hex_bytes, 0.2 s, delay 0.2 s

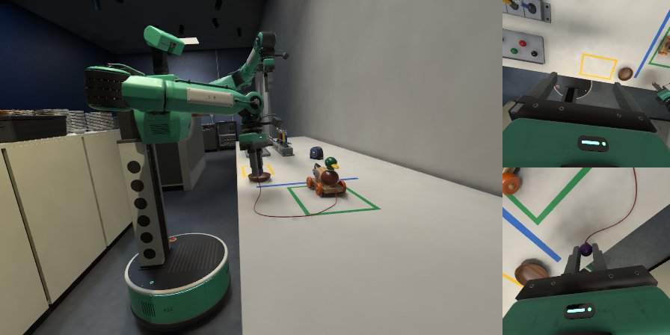R 8 181 732, 6 99 -12, -44 -9 -90, 23. L 91 -110 1187, 0 100 0, 7 0 -100, 110. Camera 1062, -2 22 98, 100 7 0

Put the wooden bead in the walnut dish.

7025D77EC846786800FFF800800800800800800000
